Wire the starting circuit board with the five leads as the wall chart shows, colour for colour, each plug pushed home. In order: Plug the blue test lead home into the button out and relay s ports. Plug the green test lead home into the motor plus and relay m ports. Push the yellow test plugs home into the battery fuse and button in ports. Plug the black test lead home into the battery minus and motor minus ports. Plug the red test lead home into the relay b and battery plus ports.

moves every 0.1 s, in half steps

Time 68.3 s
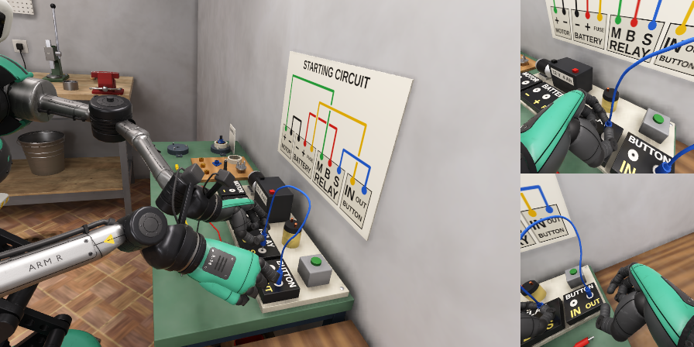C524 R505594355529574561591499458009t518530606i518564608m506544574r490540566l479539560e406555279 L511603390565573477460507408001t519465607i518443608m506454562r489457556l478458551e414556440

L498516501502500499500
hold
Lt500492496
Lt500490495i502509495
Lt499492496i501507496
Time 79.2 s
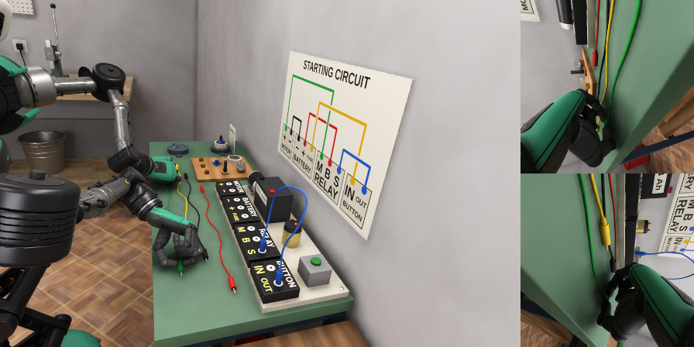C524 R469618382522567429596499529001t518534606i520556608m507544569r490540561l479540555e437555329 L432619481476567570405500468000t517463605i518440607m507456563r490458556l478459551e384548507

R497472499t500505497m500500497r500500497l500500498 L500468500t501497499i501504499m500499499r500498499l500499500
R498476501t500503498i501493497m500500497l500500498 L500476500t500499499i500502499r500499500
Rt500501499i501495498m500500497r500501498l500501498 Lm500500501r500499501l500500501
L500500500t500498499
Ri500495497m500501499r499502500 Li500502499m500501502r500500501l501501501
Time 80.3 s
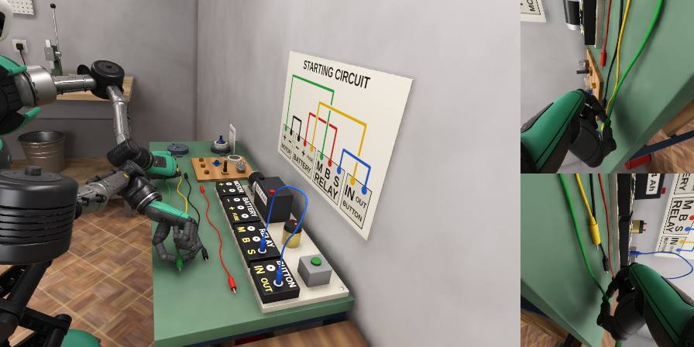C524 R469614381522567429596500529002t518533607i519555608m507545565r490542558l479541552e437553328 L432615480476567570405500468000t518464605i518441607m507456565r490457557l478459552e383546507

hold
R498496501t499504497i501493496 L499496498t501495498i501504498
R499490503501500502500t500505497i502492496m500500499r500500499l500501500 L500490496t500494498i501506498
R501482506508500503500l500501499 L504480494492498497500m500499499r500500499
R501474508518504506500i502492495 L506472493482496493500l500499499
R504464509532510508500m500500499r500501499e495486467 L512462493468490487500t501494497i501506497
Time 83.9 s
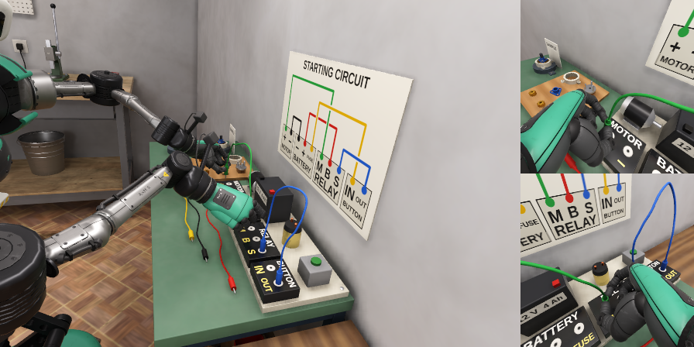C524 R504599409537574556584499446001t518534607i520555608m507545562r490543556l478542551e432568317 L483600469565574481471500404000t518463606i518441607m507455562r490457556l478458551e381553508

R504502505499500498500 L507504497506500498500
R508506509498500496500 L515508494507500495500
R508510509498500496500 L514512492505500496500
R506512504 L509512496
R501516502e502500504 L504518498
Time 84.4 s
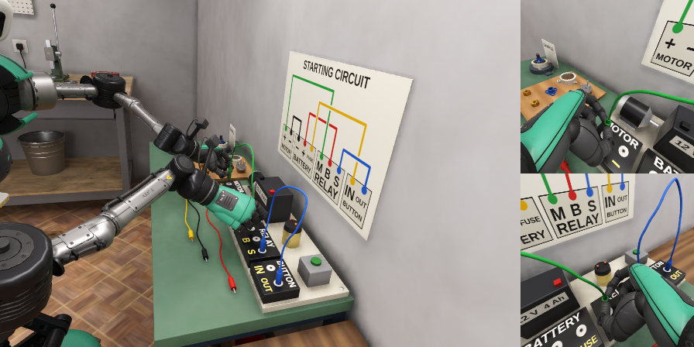C524 R506602411539574556584497446001t518534607i520555608m507545562r490543556l478542551e432569319 L486603468566573483471504404000t518463606i518441607m507455562r490457556l478458551e384554506

R500520500 L500520500
R500514500 L500516500
hold
hold
R500502500 Lt500492496i501508497m500500501
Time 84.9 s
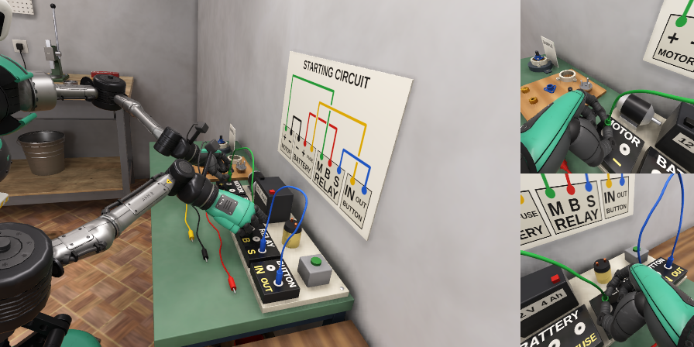C524 R506604411539573556584497446001t518534607i520555608m507545562r490543556l478542551e432569320 L486605468567573483472504404000t518463606i518441607m507455562r490457556l478458551e384555506

Lt501490495i502509496
Lt501489494i502510495
R500508500t500507496i501490494 L500508500t501488493i502511493
R500514500t500509495i501489493 L500514500t501487492i502513492
R500516500t500511494i501487492 L500516500t501485491i503514492
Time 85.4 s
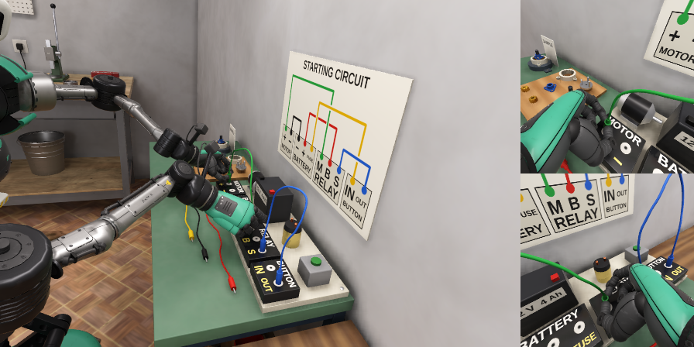C524 R506605411539573556584497446001t518534606i521555608m507545562r490543556l478542551e432570320 L486606468567573483472504404000t518463606i518441607m507455563r490457556l478458551e384556506

R502514499t500510495 L502512499t501487493i503512494
Rt500504498i500495497 Lt500495498i501505498
R503506501t500499500i501500500 L502506499501500502500t500501500i499500500
R501500502i501501500 L502498499t500502500i497499500
R501494502t500498500i501502500 L502492499t500503500i499498500
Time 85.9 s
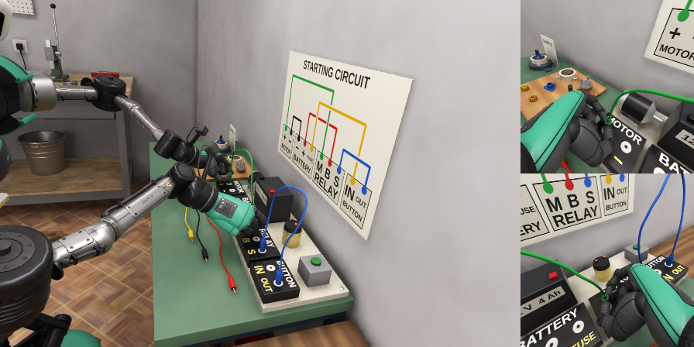C524 R506605411538574556584497446003t518533606i521556609m507545562r490543556l478542551e432570320 L486607468566573483472504404002t518464606i518440607m507455563r490457556l478458551e384556506

R500490504501500502500t500497500i501502500 L502486499496500502500t500503501i499497500
R499488507502500504500t500495500i500505500m500500501r500500501 L503482501493500503500t500503500i499497499
R498490505502500504500t499495500i498507500m500499505r500499502l500500503 L500486500t500503500i499498500m500501503r500501502l500501501
Rt499499500m500499508r500498506l500499503 L500492500t500503500m500501507r500502505l501502505
Rt499502500i497503499m500499509r500499504l501498506 L500498500i500499501m500502507r500501504l500501503
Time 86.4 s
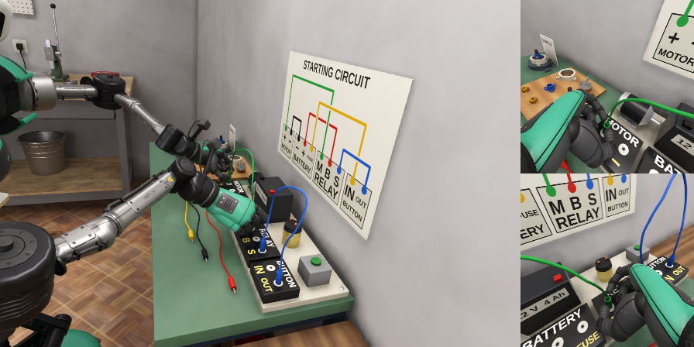C524 R506604412537574556584499446011t518528606i519564608m507544568r490541560l478541554e432569321 L486604467565574481471500404007t518469606i518437607m507456567r490458559l478460554e384555506

Rr500497504l500499503 Lm500501507r500502506l501502506
R500500500m500500504r500498504l500500503 Lm500500505r500501505
Rl500500502 Lt500501500
R498496501t500504500i500496500m500500502r500501504l501499503 L500496500t499496500i500505500r500500503l500500502
R500490500t500505500i500495500r500501502 L500490500
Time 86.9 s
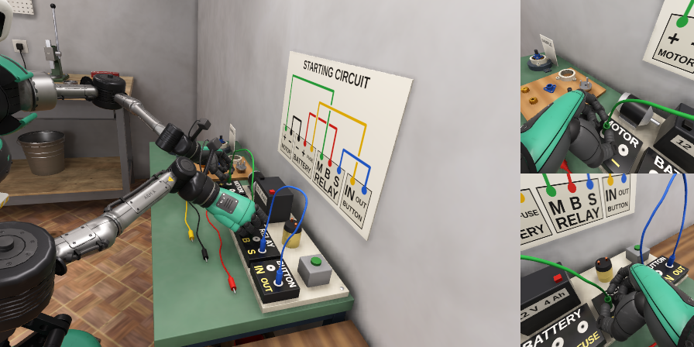C524 R506603412537574556584499446006t517532607i518562608m507543574r490540565l479540559e432569321 L487604468565574481471500404006t517468606i518438608m507457574r490459565l479461559e384555506

R500488500 L500486500t500496500i501505500l500500501
R500492500i500495500 Lt500498500i500505500
Ri500495500 Lt500498500i500505500
Rt500501500 Li500505500
R500500500t500502500i500495500 Lt500498500i501505500
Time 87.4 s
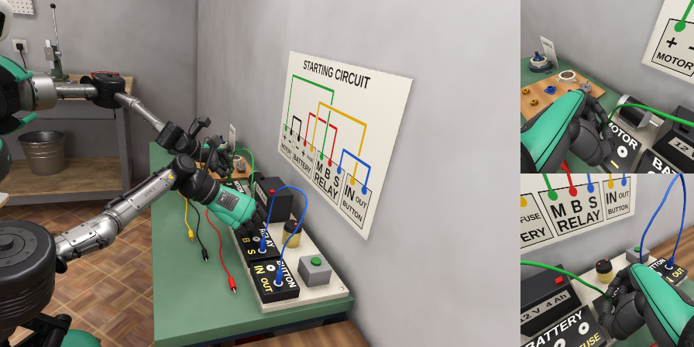C524 R506602412537574556584499446000t517535607i519556608m507543574r490540566l479539559e433569321 L487602468565574481471500404000t517464606i519444608m507456574r490459566l478461559e384554506

Rt500503500i501495500 Lt500497500i500500499
R500502500t500503500i500500499 L499502498t500501500i500502499
R500506500t501502498i501497498 L499506498t501497498i501505497m500500499r500500499l501500499
R498512501t501505497i501493496m500500497r500501498l500500498 L500510500499500503500t501495497i502509496m500500497r500500497l501500497
R500518500t501508496i502490495r500500497 L500516500t501492496i502510495
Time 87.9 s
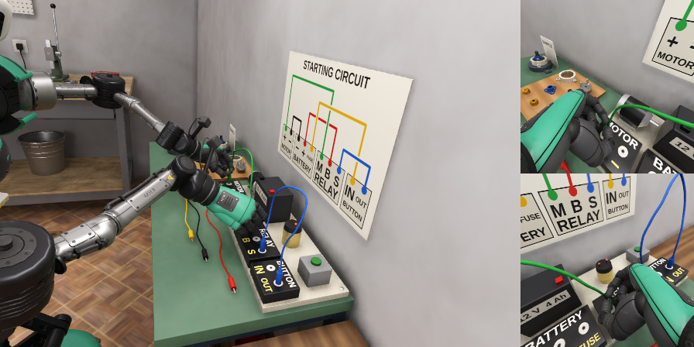C524 R506602412537574556584499446000t518536606i519555608m507543573r490540565l479539559e432569321 L487603468565574481472500404000t518464606i520446608m507456572r490459564l479461558e384554506

R500526500m500500497l501500497 L499526498m500500497r500500497
R500536500m500500497r500500497 L501536497m500500497r500500497l501500497
R503542501m500500497r500500497l501501498e499508503 L502542499t500492496m500500497
Rm500500497l500500498 L502542499i501509496m500500497r500500497
R503536503m500500497r500500497l500500498 L502540499500500504500m500500497r500500497l500500498
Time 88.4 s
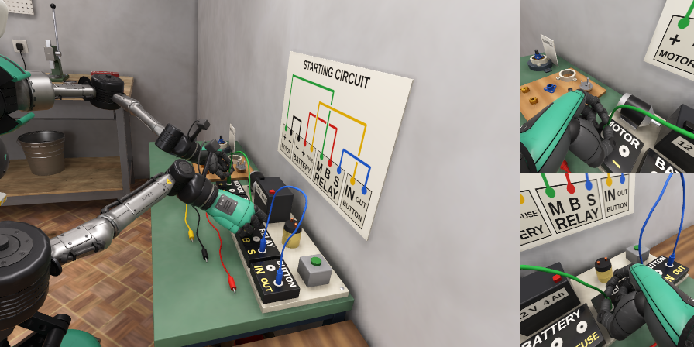C524 R506604411538573557584498446000t520537606i521555608m507543568r490540561l479540555e432569321 L486604468566573481472501404000t519464605i520445607m507456567r490460560l480461554e384555506

hold
Rm500500497r500501497l500501498 Lm500500497r500499497l500499498
hold
Rm500500497r500501498l500501498
Lm500499498r499499499l500499499
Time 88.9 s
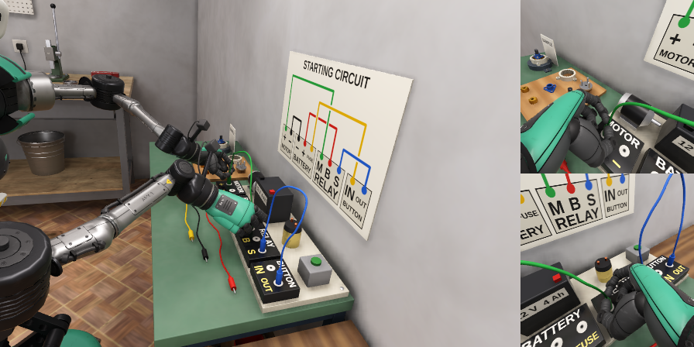C524 R506604411538573557584498446000t520537605i521555608m507543564r491541557l479541552e432570321 L486605468566573481472501404000t520464605i520445607m507456564r490459557l479460552e384555506

Rm500501498r499501498l500501498
hold
R502528504t499507497 L503528497t499493497r500499499l500499500
R502514504t498503498i499494497m500500503r500499502l500499501 L503514497t499496499i500505498m500500503r500500502l500500501
R502500504t498497501i498502499m500500506r500499504l501498505 L503500497t498502501i499497500m500502507r500501506l500501503
R502492504t498493501i498508500m499501508r500499508l501497506 L502490495t498506501i498491500m500501507r500502508l501502507
